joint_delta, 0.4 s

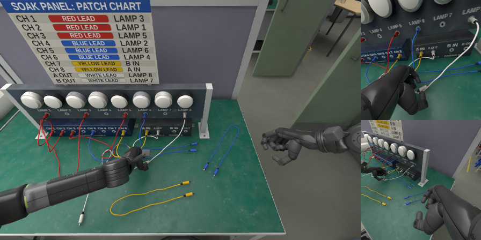R joints -11 78 2 121 97 -50 15, 346 -276 1028, -20 47 -86, 95 31 -6, 13, tips 17 27 106, 17 67 108, 6 43 74, -10 40 66, -21 39 60. L joints 36 47 -75 111 5 -60 111, 428 150 839, 16 -37 -91, -92 -39 0, 12, tips 17 -28 106, 18 -66 108, 7 -43 74, -10 -40 66, -22 -39 60. Torso joints 394. Base. Head 0 47. Camera 70 -1 1486, 68 0 -73, 0 -100 0

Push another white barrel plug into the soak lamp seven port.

R500501501500501500500501t500500500i500500500m500500500r500500500l500500500 L497497496491492506505501t499501500i500500500m500500499r500500500l500500500 T499 B500500500
